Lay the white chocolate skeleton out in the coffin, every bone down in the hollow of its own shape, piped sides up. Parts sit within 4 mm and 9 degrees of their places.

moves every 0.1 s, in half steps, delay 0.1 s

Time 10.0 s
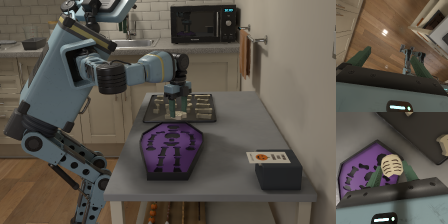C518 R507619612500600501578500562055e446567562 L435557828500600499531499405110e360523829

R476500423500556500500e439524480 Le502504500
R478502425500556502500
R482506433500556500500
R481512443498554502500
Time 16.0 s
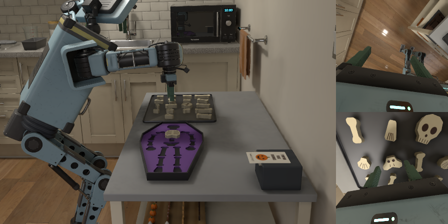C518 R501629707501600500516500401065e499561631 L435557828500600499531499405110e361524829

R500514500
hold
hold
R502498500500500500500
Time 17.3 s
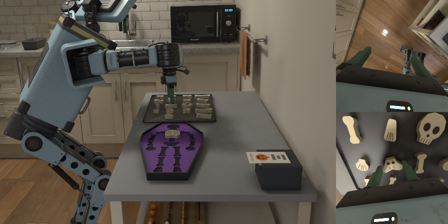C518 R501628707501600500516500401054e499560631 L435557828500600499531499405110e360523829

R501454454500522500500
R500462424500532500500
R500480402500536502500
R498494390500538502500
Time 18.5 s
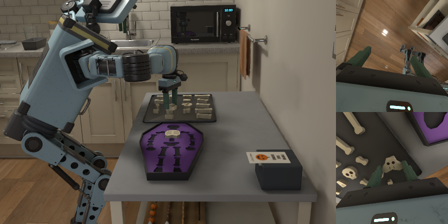C518 R501620646501600500443500418054e471560577 L435557828500600499531499405110e361524829

R499500386500540500500
R499500388500540500500
R499500388498538502500
R501500388498538502500
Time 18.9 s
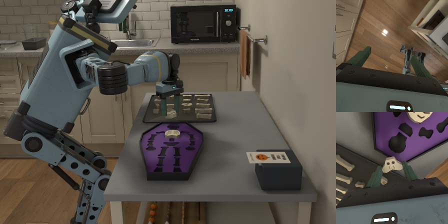C518 R500620619500600500419500441054e447568562 L435557827500600499531499405110e361524829

R499502388498538500500
R499502386498538500500e429524482
R499500386500540500500e437522486
R498500390500540500500e446518491
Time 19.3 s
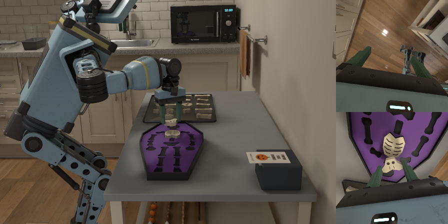C518 R500620594500600500406500467054e432573558 L435557828500600499531499405110e361524829

R498502394498538500500e462516496
R499506408498538500500
R500512424498538500500
R501516450498532500500
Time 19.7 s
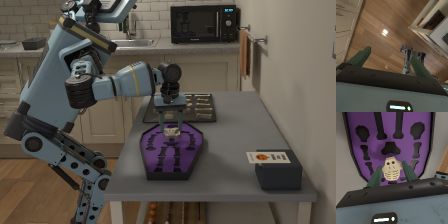C518 R500621574500600500400500495054e425575557 L435557828500600499531499405110e361524829

R500516470498524500500
R501510488500514500500
R500502496
R500500500
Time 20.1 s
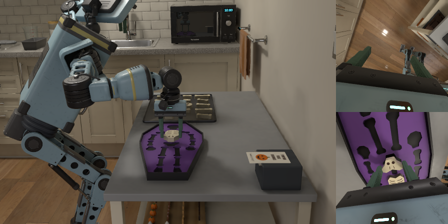C518 R500623570500600499400500507054e424575557 L435557828500600499531499405110e361524829

hold
hold
R500506498498500500500
R500512496
R498514498
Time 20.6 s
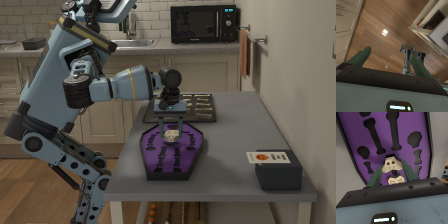C518 R500624570500600499400500507054e424575557 L435557828500600499531499405110e361523829

R498514498500498500500
R500512498
R500512500
R500510500
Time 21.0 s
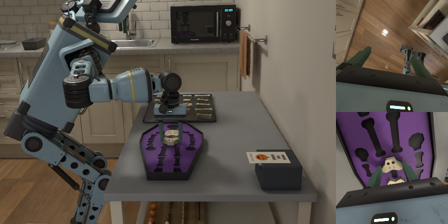C518 R500627569500600499400500506054e424575557 L435557828500600499531499405110e361523829

R500506500e496506500
Re498506500
hold
hold
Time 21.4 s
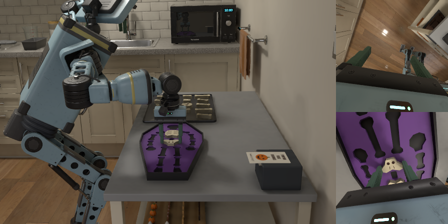C518 R500628569500600498400500506054e424576557 L435557828500600499531499405110e361524829

hold
R500502500500500500510
R500502500500500500505
hold
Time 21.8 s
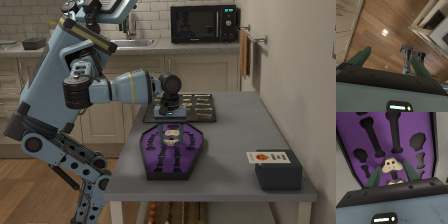C518 R500629569500600499400500506064e424576557 L435557828500600499531499405110e361524829

hold
R500498500
R500486500
R502470504
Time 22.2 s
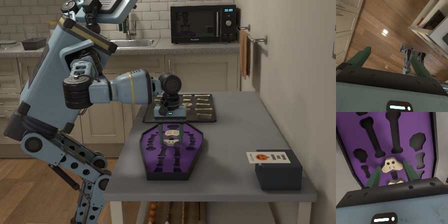C518 R500627569500600499400500506059e424576557 L435557828500600499531499405110e361524829

R505458520500492500500
R508456541500482500500
R512466569500474500500
R517480593500472500500
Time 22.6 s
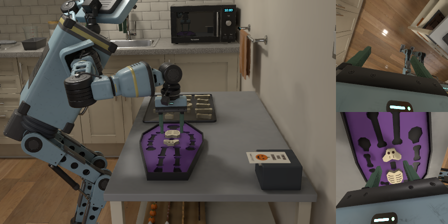C518 R502619578500600499400500494059e427574557 L435557827500600499531499405110e361524829

R520492605500470500500
R520498607502470500500
R520500607502470500500
R520500607502470500500
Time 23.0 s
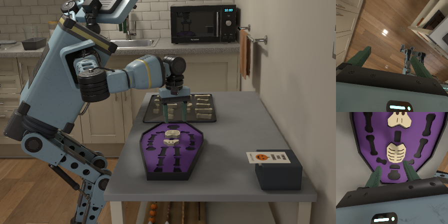C518 R505618598500600499403500475059e437571559 L435557828500600499531499405110e361524829

R520500609500468500500
R520500609500468500500e582474535
R520500607502470500500e580468541 Le498494500
R520500607502470500500e579468547
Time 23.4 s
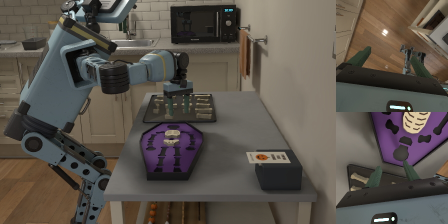C518 R510618625500600499413500451059e458565567 L435557828500600500531500405110e360523829

R520500607502470500500e581472557
R520500607502470500500
R520500607500470500500
R520500607500470500500
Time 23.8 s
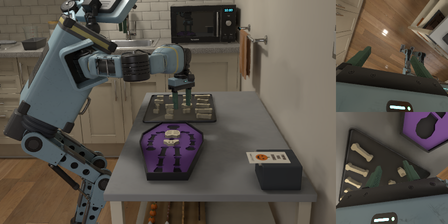C518 R514618648500600499426500433059e475559581 L435557827500600500531499405110e360523828

R520498607502470500500
R520500607502470500500e561484586
R520502605502470498500e555484589
R518504601502470498500
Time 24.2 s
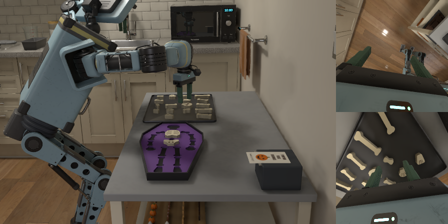C518 R518618671500600500443500418059e489556599 L435557828500600500531500405110e360523828

R515512585500470500500
R512520567500470500500
R508524541502474500500
R505522520502480500500
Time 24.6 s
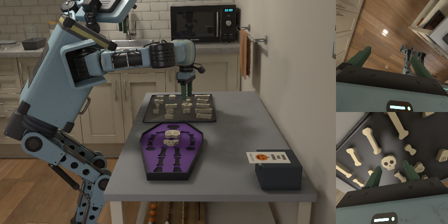C518 R520622686500600500462500407059e495557613 L435557828500600499531499405110e360523829

R502514506
R500504502500496498500
hold
hold
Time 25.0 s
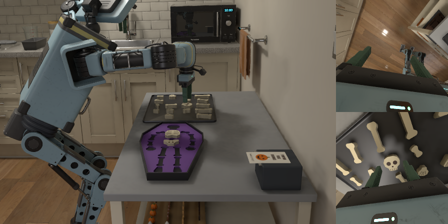C518 R521624687500600500467500406059e495558614 L435557828500600499531499405110e360523829

hold
hold
R502512500500500502500
R504522500
R502528498
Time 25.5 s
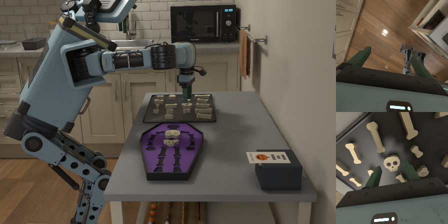C518 R521626687500600500467500406059e496560614 L435557828500600499531499405110e360523829

R500526498
R500520500
R500512500500502500500
R500508500
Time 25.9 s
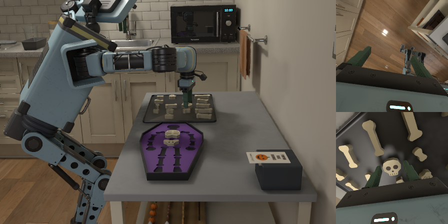C518 R521630687500600500466500406059e496562614 L435557828500600499531499405110e360523829

hold
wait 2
R500498500500500500486
hold
hold
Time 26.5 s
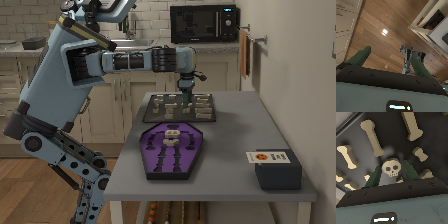C518 R521631686499600500466500406059e496562614 L435557828500600499531499405110e360523829

hold
hold
hold
hold
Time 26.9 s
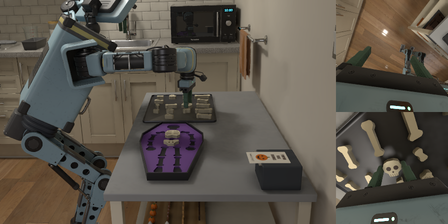C518 R521630686499600500466500406049e496562614 L435557828500600499531499405110e360523829

hold
R500494500500500500496
R500482500
R498466494500490500500
R495454482500474500500
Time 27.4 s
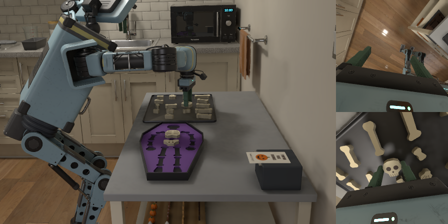C518 R521628686499600500467500406049e496561614 L435557828500600499531499405110e360523829

R490456457500458500500e482476459
R482468429500448500500
R477482411500442500500
R474494402498440502500
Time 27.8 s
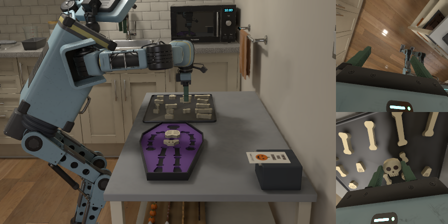C518 R518620675500600500499500400049e492557605 L435557828500600499531499405110e360523829

R476498402498440502500
R476500400500442500500
R476500400500442500500
R474500400500440500500
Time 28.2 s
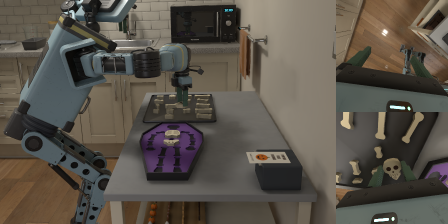C518 R513620654500600500542500409049e480560586 L435557828500600499531499405110e360523829

R474500400500440500500
R476500400498440502500
R476500402498440502500
R475502406500440500500
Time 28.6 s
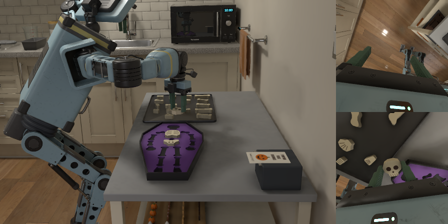C518 R508619632500600500577500437049e464564571 L435557828500600499531499405110e360523829

R477504417500440500500
R482510431500440500500
R489514449498446502500e459516484
R494516470498456502500e477512491
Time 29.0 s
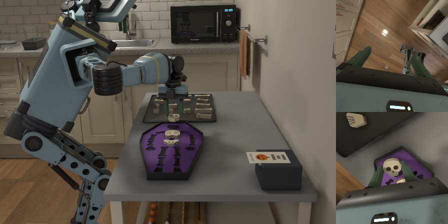C518 R503621614500600500598500480049e446568562 L435557827500600499531499405110e360523829

R497512486500470500500e488506497
R498504494500486500500e492502500
hold
hold
